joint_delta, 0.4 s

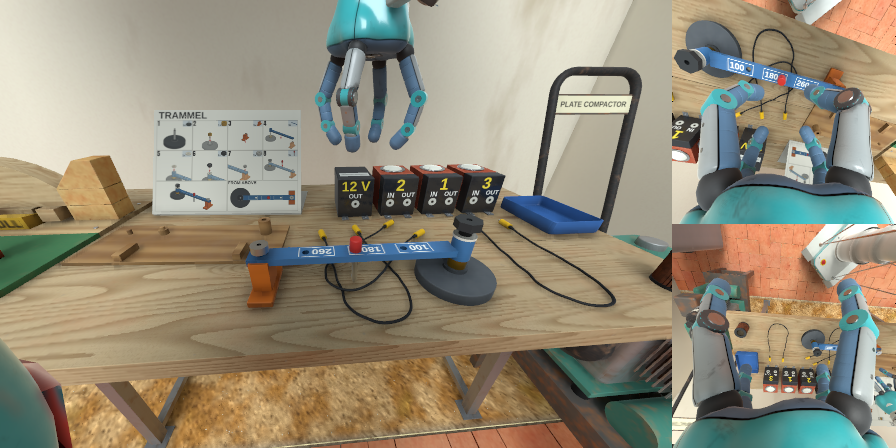R joints 96 66 -53 96 111 -116 -31, 421 -269 415, 0 0 -100, 0 100 0, 126, tips 0 -73 123, 72 0 123, 0 72 123, -72 0 123. L joints 105 62 -91 116 -72 78 -98, 396 190 246, 1 1 -100, -98 -18 -1, 60, tips 0 37 123, 36 0 123, 0 -36 123, -36 0 123. Torso joints 506. Base. Head 36 28. Camera 150 53 278, 71 52 -47, 59 -81 0

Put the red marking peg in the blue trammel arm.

R499500500502500501500500 L520503515499527520503501t500500501i500500500m500500500r500500500 T501
